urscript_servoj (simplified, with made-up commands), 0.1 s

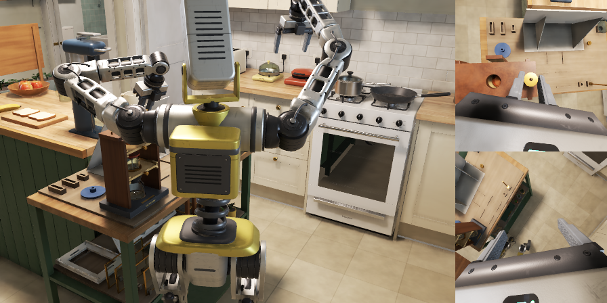R joints 132 30 -93 54 -72 105 6, 528 -235 565, 32 12 -94, 37 -93 0, 104. L joints 123 59 -99 128 87 -109 113, 383 288 359, 32 38 -87, 77 -64 0, 27. Torso joints 480. Base. Camera -1051 -136 804, 92 8 -38, 9 -100 1
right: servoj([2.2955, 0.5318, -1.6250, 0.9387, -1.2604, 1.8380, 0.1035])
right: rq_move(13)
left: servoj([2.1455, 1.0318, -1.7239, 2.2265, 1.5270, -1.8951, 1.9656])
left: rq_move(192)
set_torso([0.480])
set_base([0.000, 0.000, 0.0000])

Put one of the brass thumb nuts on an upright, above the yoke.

left: servoj([2.1422, 1.0326, -1.7240, 2.2280, 1.5242, -1.8943, 1.9668])
left: rq_move(255)
set_base([0.000, 0.000, -0.0004])
